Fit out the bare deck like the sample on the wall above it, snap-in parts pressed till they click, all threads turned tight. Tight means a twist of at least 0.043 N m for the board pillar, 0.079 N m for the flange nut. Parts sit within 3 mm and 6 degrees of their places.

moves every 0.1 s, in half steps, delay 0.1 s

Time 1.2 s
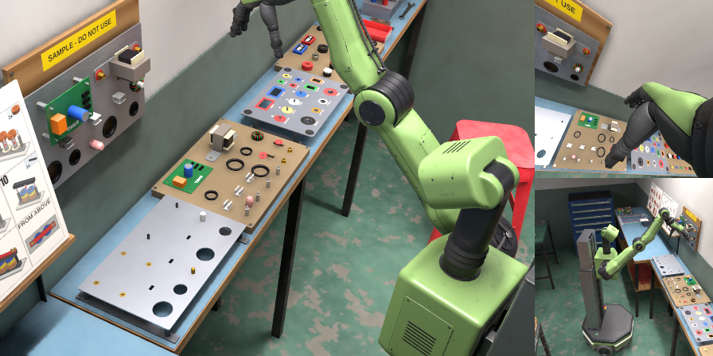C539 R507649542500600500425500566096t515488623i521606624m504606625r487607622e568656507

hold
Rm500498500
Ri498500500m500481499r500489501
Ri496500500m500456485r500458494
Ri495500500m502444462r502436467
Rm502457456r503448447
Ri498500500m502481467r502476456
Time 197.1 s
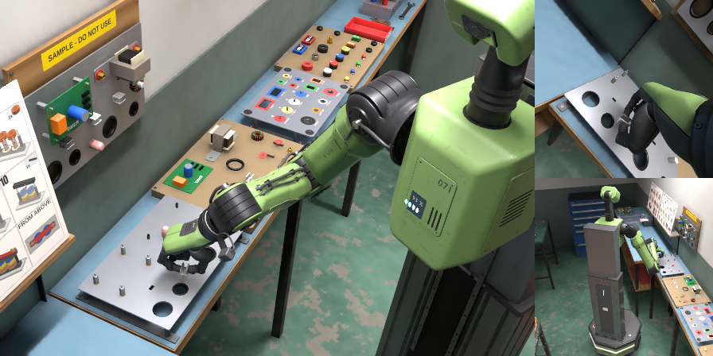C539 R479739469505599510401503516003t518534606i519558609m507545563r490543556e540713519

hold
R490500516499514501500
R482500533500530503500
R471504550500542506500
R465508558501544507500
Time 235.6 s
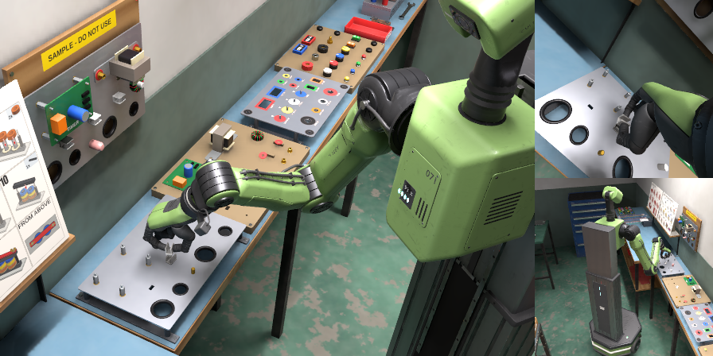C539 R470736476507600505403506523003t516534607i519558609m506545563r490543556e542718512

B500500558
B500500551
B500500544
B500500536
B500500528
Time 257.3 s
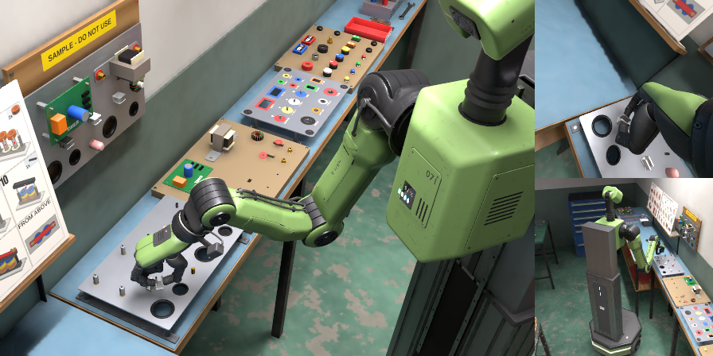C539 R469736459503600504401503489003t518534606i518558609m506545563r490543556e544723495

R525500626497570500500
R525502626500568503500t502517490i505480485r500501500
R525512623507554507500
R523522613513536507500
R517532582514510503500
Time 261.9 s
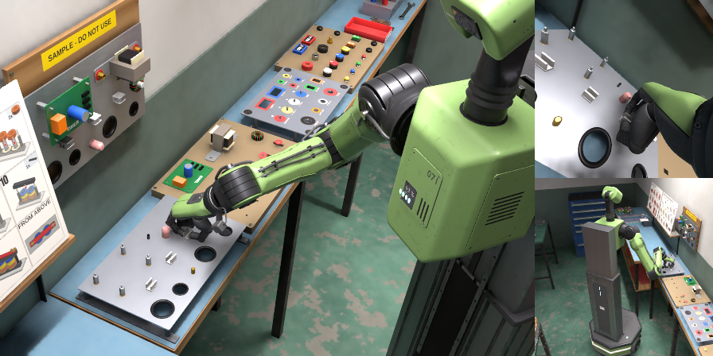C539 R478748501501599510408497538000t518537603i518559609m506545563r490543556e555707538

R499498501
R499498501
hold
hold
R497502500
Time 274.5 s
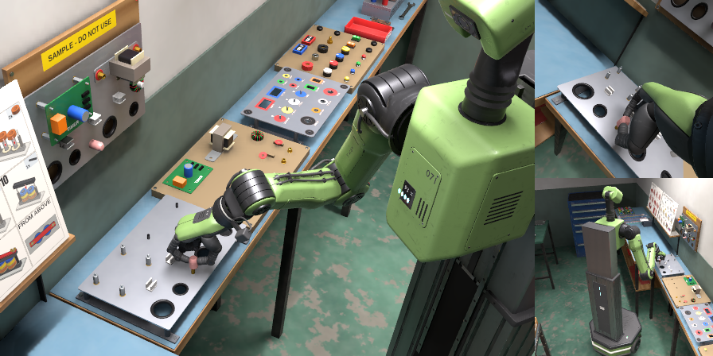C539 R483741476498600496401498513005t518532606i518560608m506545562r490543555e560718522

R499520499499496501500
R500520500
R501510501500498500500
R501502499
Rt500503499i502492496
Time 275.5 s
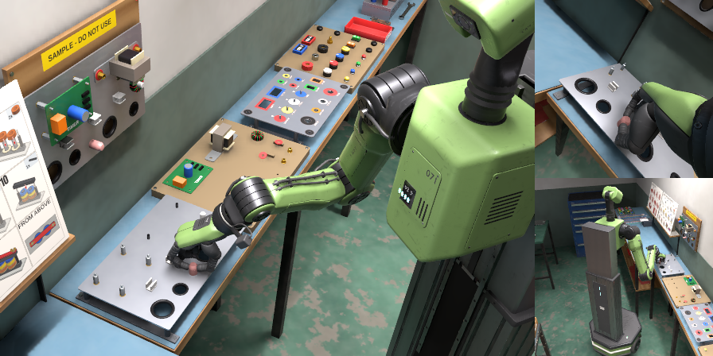C539 R483745476498600496401498510005t518532606i518560608m506545564r490543556e563718522

R500516500501498499500m500501499
R500516500501498499500
R500518500t502515492i503483490
R500522500
R500524500500498497500
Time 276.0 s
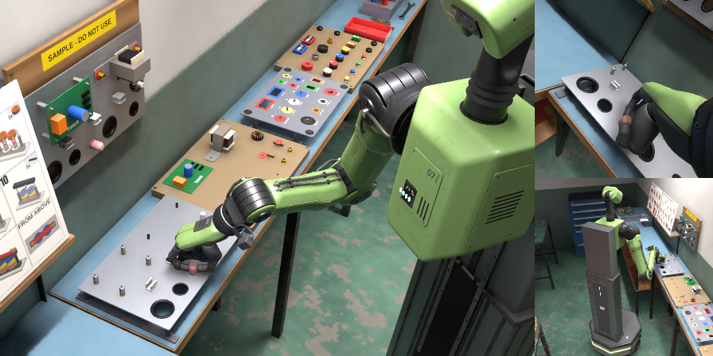C539 R483746475497600495400497508005t517533605i518561607m506545563r490543556e563718522

hold
hold
R497516503501502496500
R497510503
R497504503500504497500
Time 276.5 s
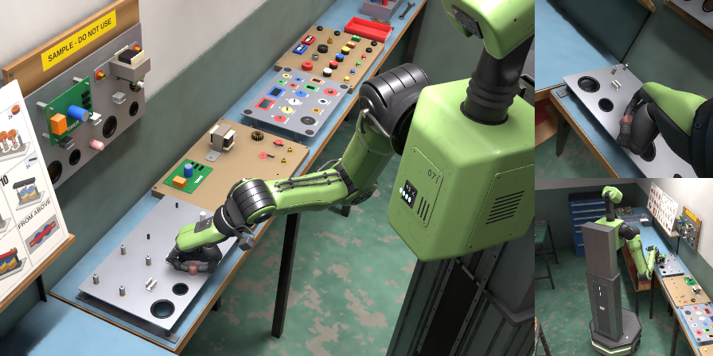C539 R483747475497600495400497508005t516534604i518562607m506545563r490543556e564718522

R497500503
R499498501501502499500
R499498501
R499498501
hold
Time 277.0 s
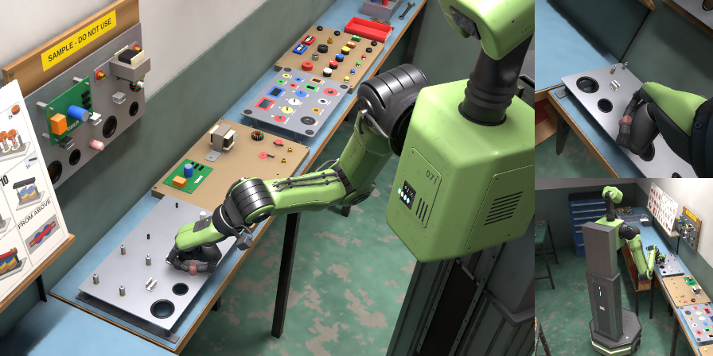C539 R483746475498600496400498510005t517533605i518561609m506545563r490543556e563718522

hold
R497500500t501508496i502490495
R494502497t499500500i500499500
Rt499498500i500502500
Rt499497500i499503500
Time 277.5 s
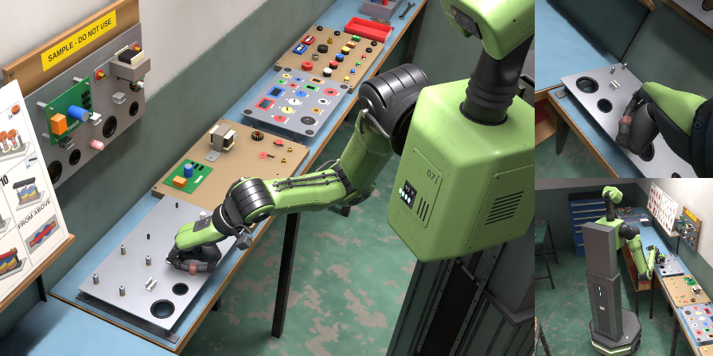C539 R483746475498600496400498510005t517533606i518561609m506545563r490543556e563718522

Rt500496501i500504500
R499498499t499493501i499507499m500499503r500499502
R500482500500504500500t500493501m500499506r500499505
R500462500500508500500t500496500i499503499r500499505
R500456500500508500500t501500500m500500506r500499506
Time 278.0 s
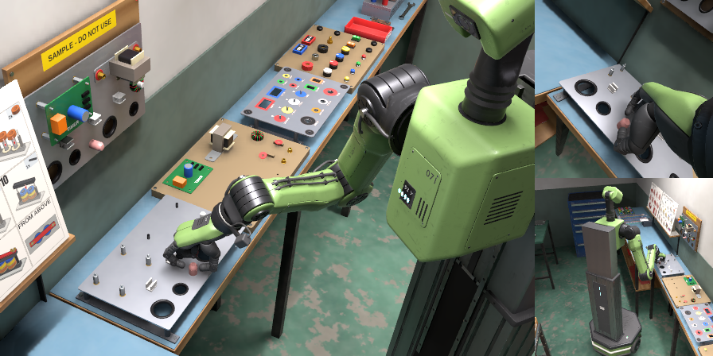C539 R482743475498600496401498512017t516524607i517568608m506544567r490542559e562718521

R499462499500508500500t501502500m500499505r500499505
R500480500m500499505r500499504
Rt500501500r500499502
hold
hold
Rt500499501i500501502m500500501
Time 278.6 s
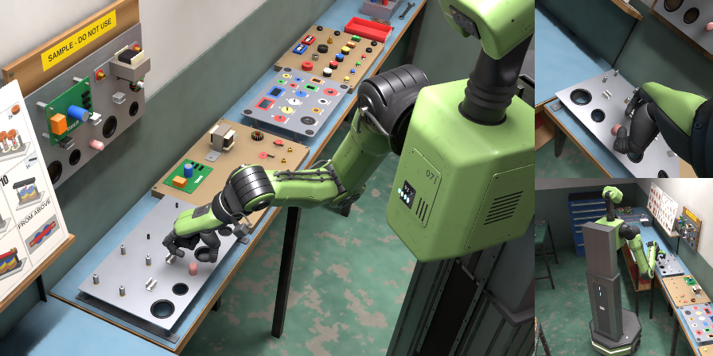C539 R482737475498600496401498516015t517526606i517568608m506543574r490540566e558718521

Rt501494509i500508511m499501512
Rt500481517i500523517m498512533
Rt499470516i504532514m499542547
Rt498469508i506527505m501555539
Ri506514499m502550518
Rt499491498i504504499m502529503
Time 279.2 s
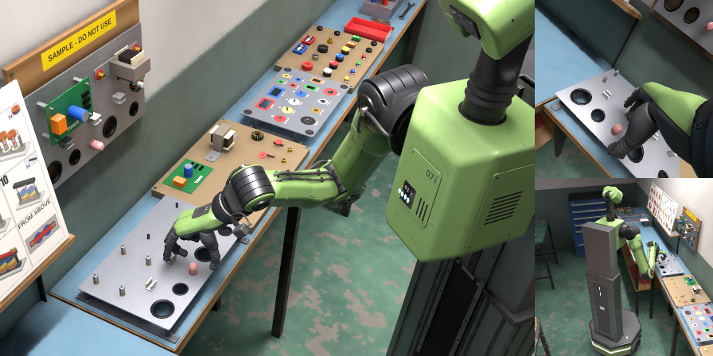C539 R482737475498600496401498516077t517497625i520602625m505577623r490540566e558718521

Rt499497499
hold
hold
hold
R494494477497494500500t500513502i500491501m500492500
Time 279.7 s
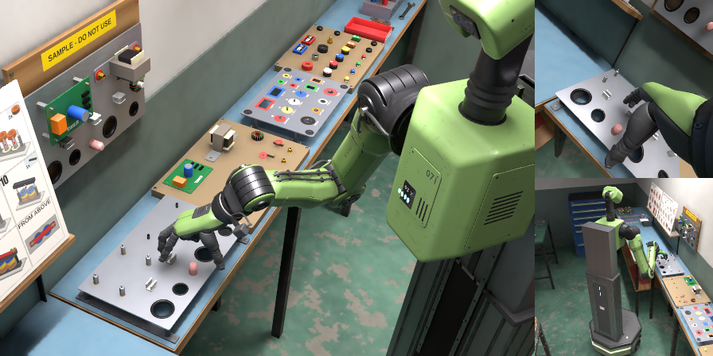C539 R482737475498600496401499516096t515488623i524605624m506606626r490540566e558718521

R487488451494488500500t500516502i500488501m500488500
R477488424493480501500t500514501i500487501
R471490401492472503500t500502500i500497500m500490500
R470490391492468503500t500501500i500496500m500495500
R470490388494466503500i500502500m500501500
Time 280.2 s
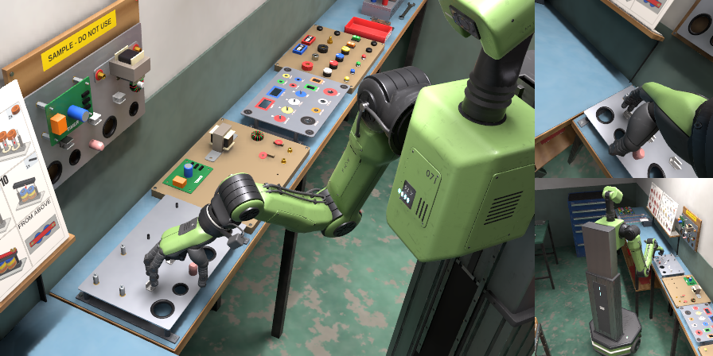C539 R477734457498599489400498498075t515502625i524593626m506592626r490540566e555724503

R468492387497464503500t500510500i500498500m500499500r500500499
R470492388499462504500t500500499r500500501
R471490390500462506500t500504500i500497500m500495499r500501500
R473490397503462506500t501516499i499490500m500489499r500500498
R480492418503468506500t500498500i500499500m500499500r500500501
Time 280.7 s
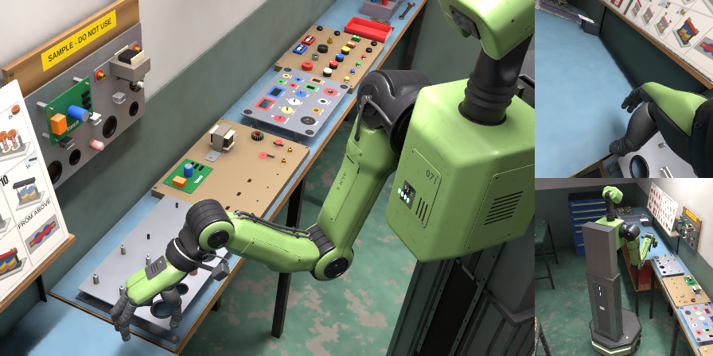C539 R468732427499599488407495464068t515506625i524590626m506589625r490541566e547723473

R487494442503478506500m500503500r500499501
R494498472
R499498493500498500500
R501500499500500500500
hold
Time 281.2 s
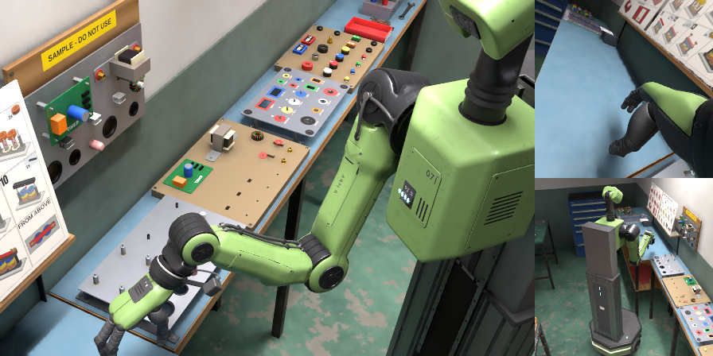C539 R465731416498599490413494451070t515504625i524589626m506590625r490540566e543720462

hold
B500500496
B500500489
B500500480
B500500472
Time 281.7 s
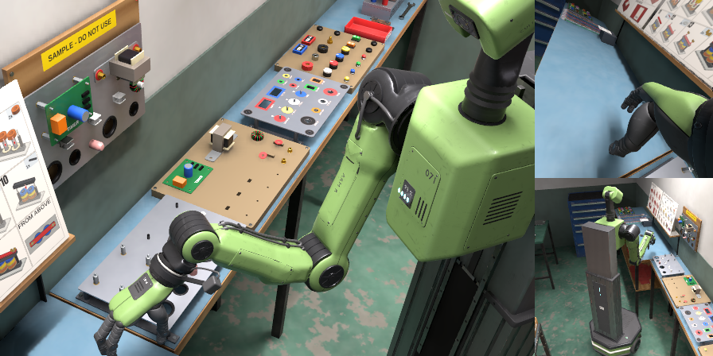C539 R464731419498599490412493453071t515504625i524589626m506590625r490540566e543720463

R500500503 B500500465
B500500458
B500500451
B500500445
B500500440
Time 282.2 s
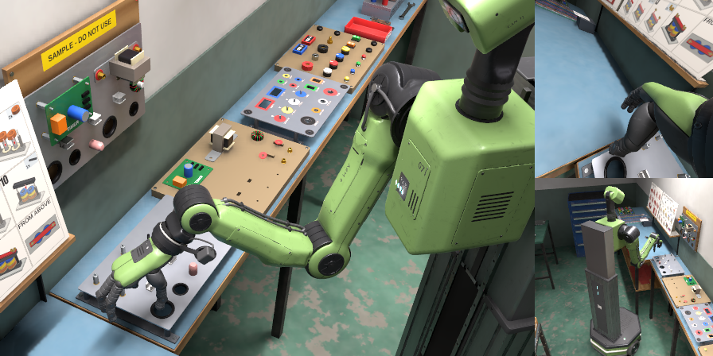C539 R460731441496599490406493467071t515504625i524589626m506590625r490540566e545720471

B500500435
B500500430
R500500503 B500500426
B500500423
B500500420
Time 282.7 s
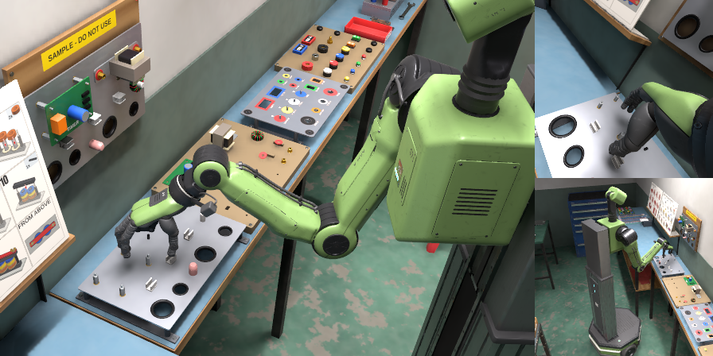C539 R462731479494599492400493493071t515504625i524589626m506590625r490540566e552720485

B500500419
B500500418
B500500418
B500500417
B500500419
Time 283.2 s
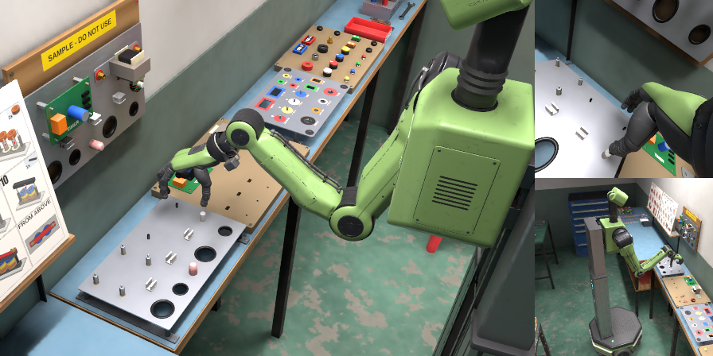C539 R476731520492599494403493524071t515504625i524589626m506590625r490540566e563720498

B500500422
B500500426
B500500429
B500500433
B500500438
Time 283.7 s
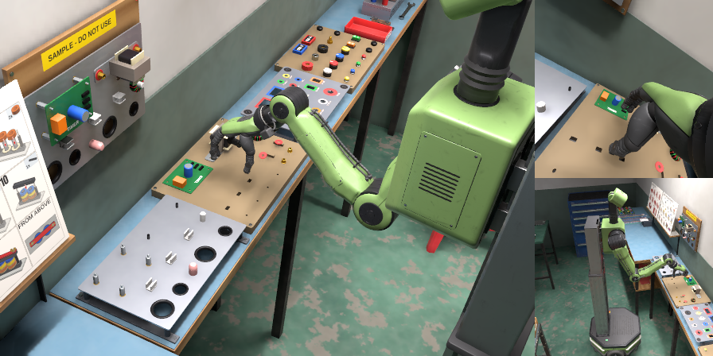C539 R500731553490599496414493551071t515504625i524589626m506590625r490540566e578720507

R500498500 B500500444
B500500450
R499500499 B500500457
B500500464
B500500471
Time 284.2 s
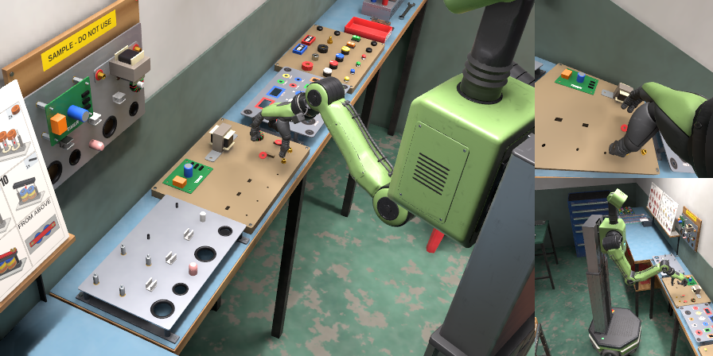C539 R521731570490599498426493566071t515504625i524589626m506590625r490540566e589720511

B500500479
B500500487
R499500499 B500500494
hold
hold
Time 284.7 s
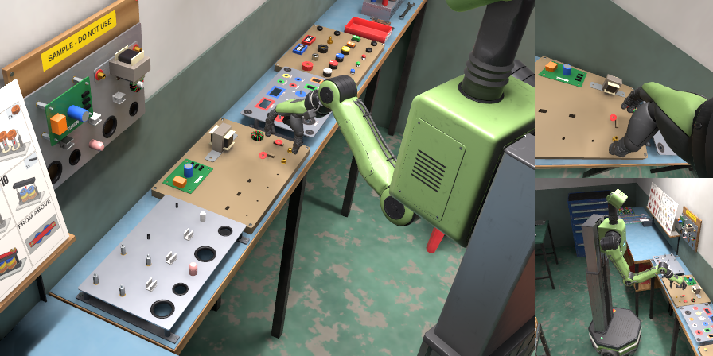C539 R528731575489599499430493571071t515504625i524589626m506590625r490540566e593720511

R472498511501494499500
R442496524504486499500
R410496537506478494500
R391496544507472490500
R389494547508470489500
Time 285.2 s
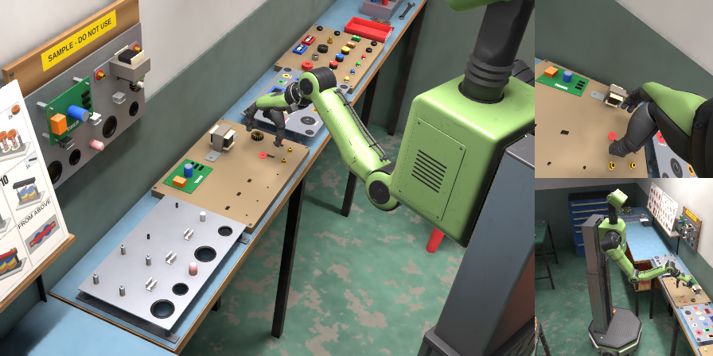C539 R514731581493600501421494561071t515504625i524589626m506590625r490540566e585715517

R396494543507472487500
R413494534508476489500
R435496526507482493500
R463498514504490496500
hold
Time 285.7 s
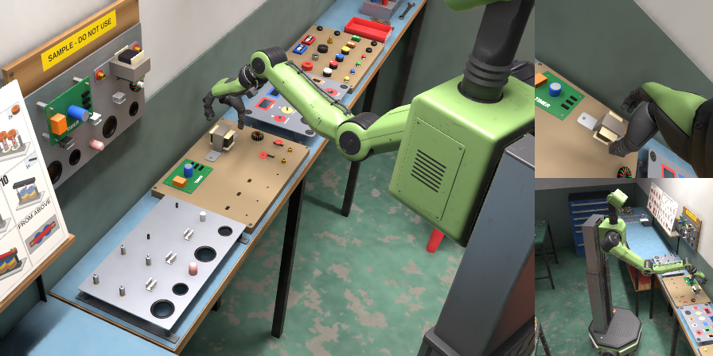C539 R491730591503600506409500542071t515504625i524589626m506590625r490540566e567695532

hold
hold
hold
hold
hold
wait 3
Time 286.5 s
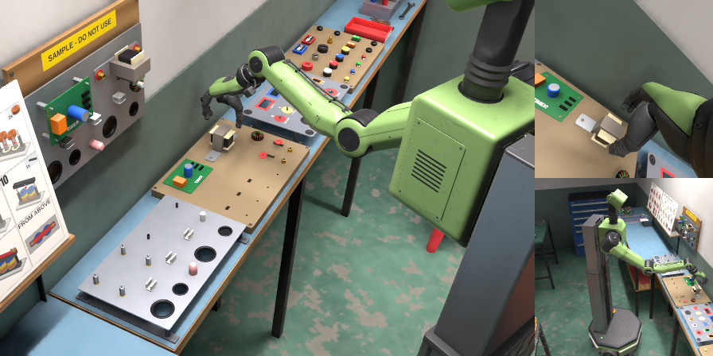C539 R491730591503600507409500542071t515504625i524589626m506590625r490540566e566694533

hold
R500518497
R499538493
R499546493
R500544497
R500540500
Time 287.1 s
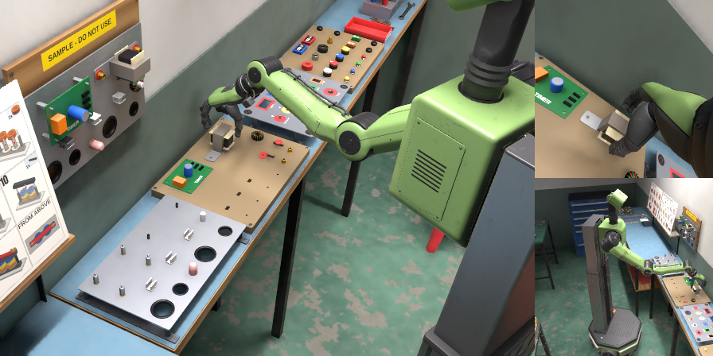C539 R490737590503600507409500542071t515504625i524589626m506590625r490540566e567695532

R500534500
R500520500
hold
hold
Rt500503500i500498500m500496501
R500500500t500504500i500497500m500495501
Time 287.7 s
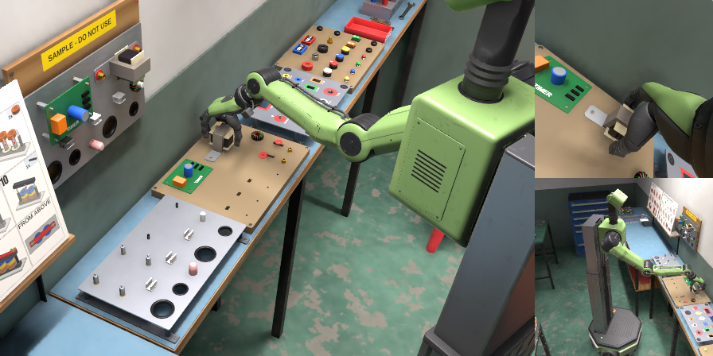C539 R490743590503600507409500542071t515504625i524589626m506590625r490540566e567696532

Rt500504500m500495500
Rt500504500i500497500m500495500
Rt500504500i500497500m500495500
Rt500504500m500495500
Rt500504500i500497500m500495500
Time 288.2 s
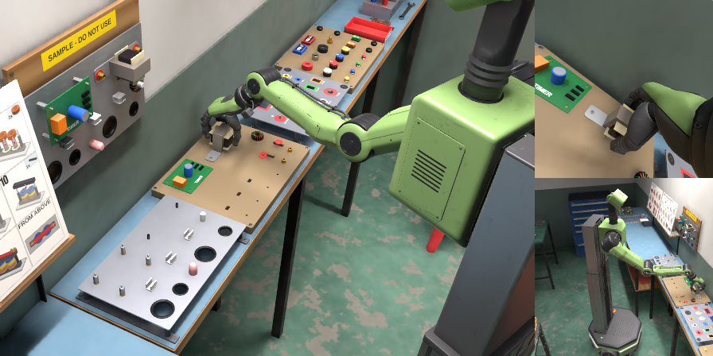C539 R490743590503600507409500542058t515510625i524585626m506582626r490540566e567696532

Rt500504500i500496500m500495500
Rt500504500m500499500
Rt500504500i500496500
R501500501500500500500t500504500i500495500
Rt500499500i500495500
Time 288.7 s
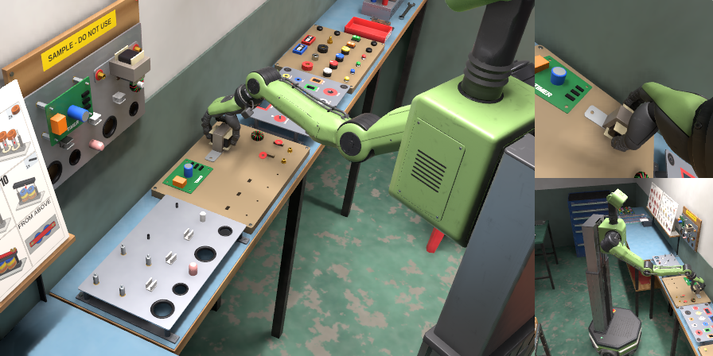C539 R490743590503600507409500542050t515514625i523580626m506580626r490540566e567696532

Rt500504499i500498499m500497499
Rt500515498i499493499m500491498r500501498
Rt501527495i499488498m500487497r500500497
Rt502529493i499486498m499486496
Rt502530493i499485497m499485496r500500497
Ri499484497m499484496r500500497
hold
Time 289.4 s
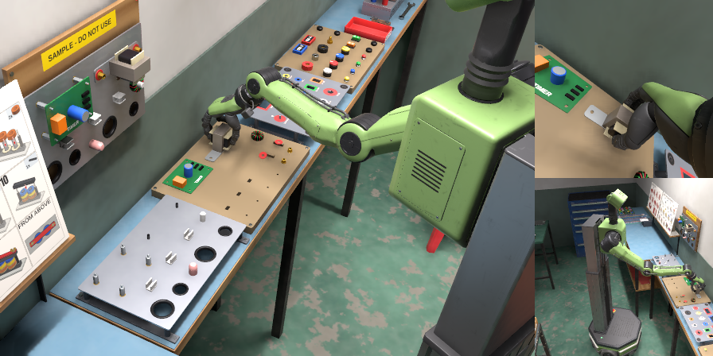C539 R490743590504600507409500542046t515517624i524578625m506578625r490540563e567696532

Rr500500497
hold
R503496500
R506480500r500501497
R517460503499506501500
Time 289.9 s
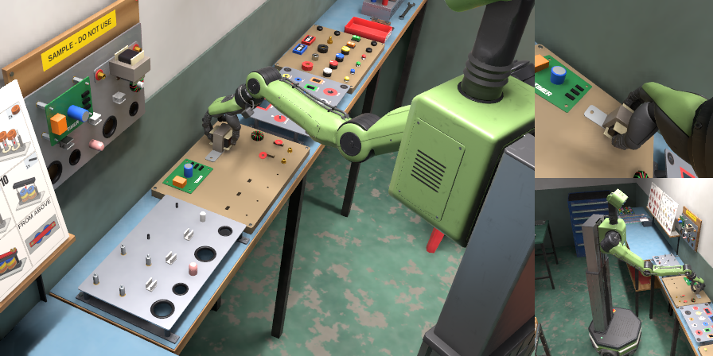C539 R491743590504600507409501542046t515516625i524578625m506578625r490540559e567696532

R552450510494520506500
R595452512492534506500t502530492r500501499
R622458516492540506500
R629458521492544506500
R630462519493544504500m500485496r500501499
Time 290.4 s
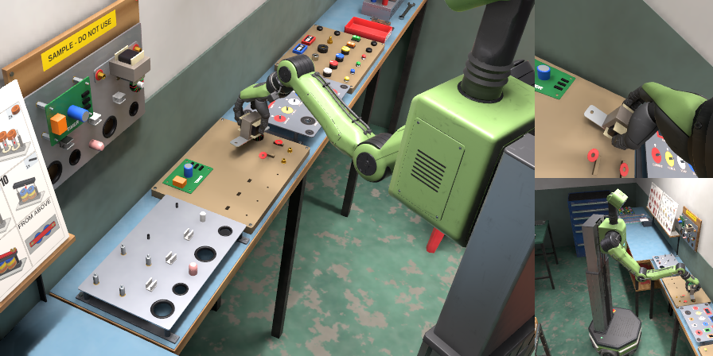C539 R512733593500600500423500564046t516516625i524577625m506578625r490542556e578706530

R620464518496542501500
R596472514497532500500
R568478511499522499500
R535486507499512499500
hold
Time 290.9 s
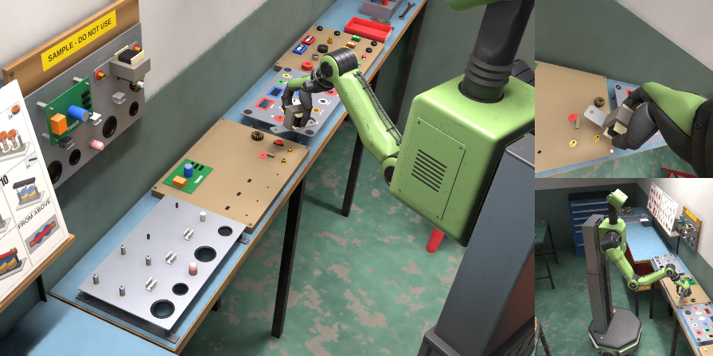C539 R538726596498600497446501584046t515516625i524577625m507578626r490543555e596714531

hold
hold
hold
B500500504
B500500512
B500500523
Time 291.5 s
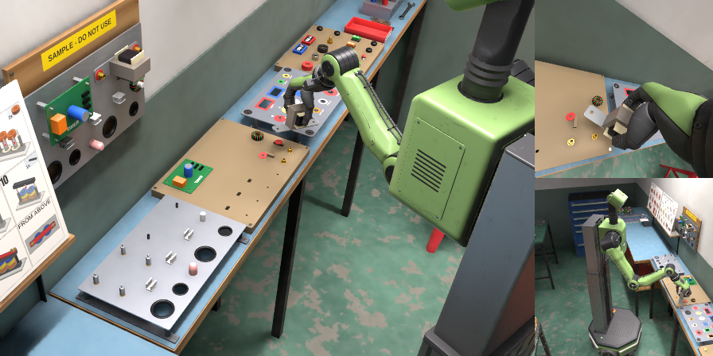C539 R538726596499600497446502584046t515516625i524577625m507578626r490543555e596714532

B500500533
R497494497 B500500541
B500500548
B500500555
R500496497 B500500561
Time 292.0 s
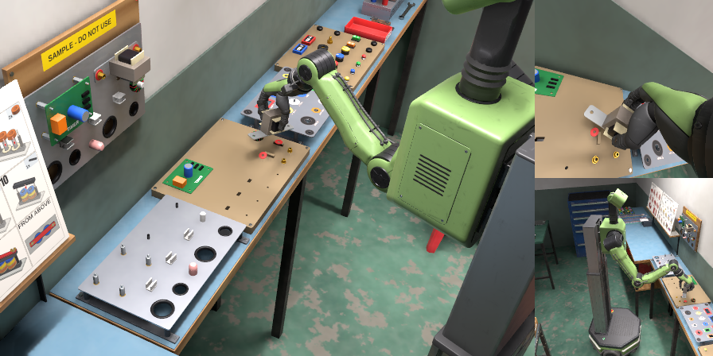C539 R520726587499600497435502576046t515517625i524577625m507578626r490543555e586714531

B500500567
B500500571
R500494497 B500500576
B500500578
B500500580
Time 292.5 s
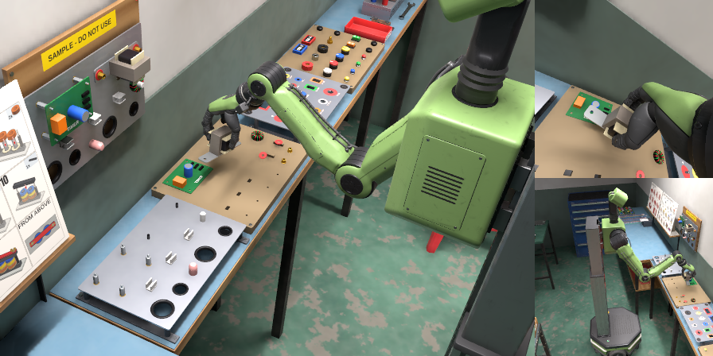C539 R488727561500600496418502557046t515517625i524577625m507578626r490543555e567714524

B500500581
B500500580
B500500578
B500500575
B500500572
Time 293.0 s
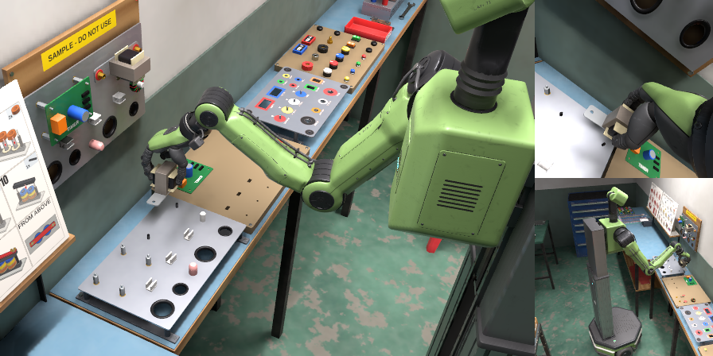C539 R461727522501600496404502530046t515517625i524577625m507578626r490543555e547714510

B500500567
B500500561
B500500555
Rt503530492i498485497 B500500548
B500500540
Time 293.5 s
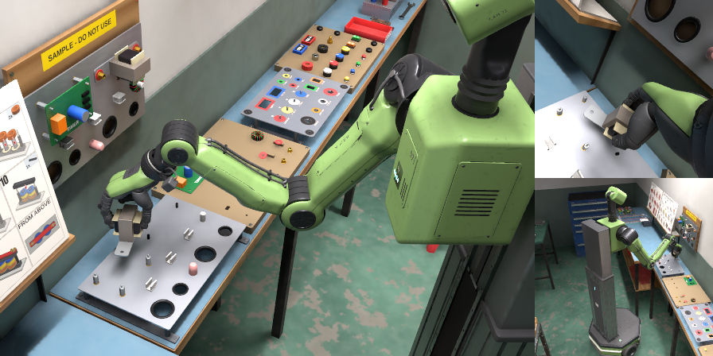C539 R448726486502600497400502505046t515517625i524577625m507578626r490543555e535714496

R501494501 B500500530
B500500522
B500500513
R501494501
hold
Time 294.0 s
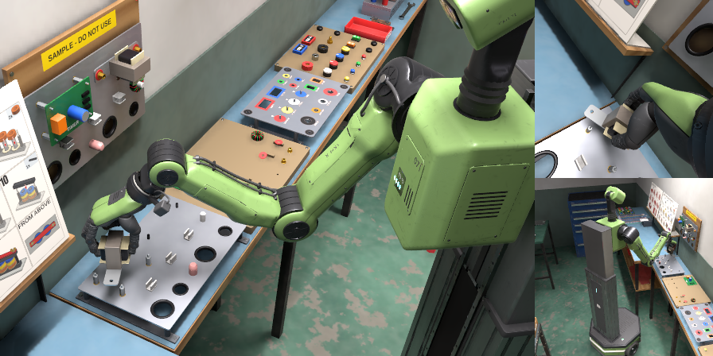C539 R446726469502600497400502494046t516517625i524578625m507578626r490543555e531714488

hold
hold
hold
R510494521500510500500
R520494548499520499500
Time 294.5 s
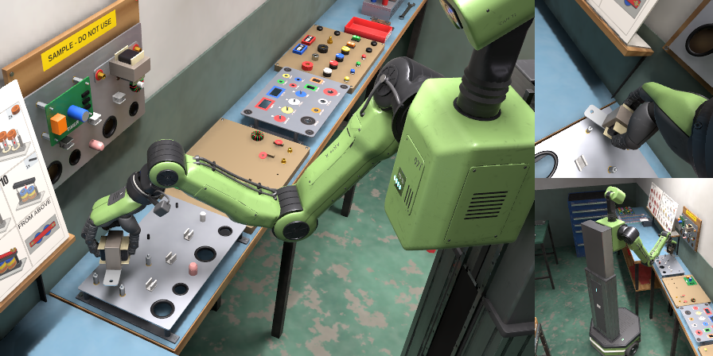C539 R446726470502600497400502495046t516517625i524578625m507578626r490543555e531714489

R532494576499532499500
R540494593499540499500
R543494602501544499500
R543496604504544499500
R540506599508534500500
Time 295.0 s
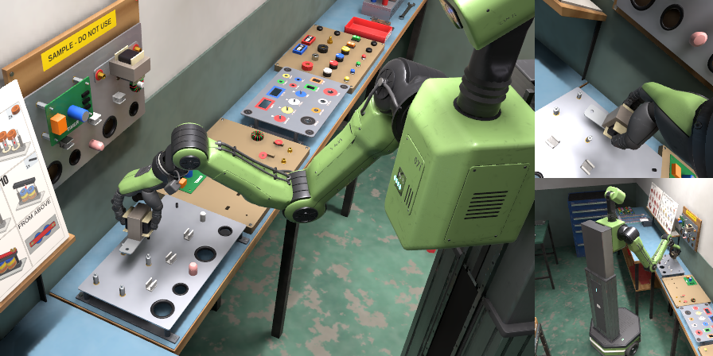C539 R455726493502600496405503530046t516517625i524578625m507578626r490543555e537716505

R536516586513522499500
R527520563514508497500
R517520540511498497500
R507510518
hold
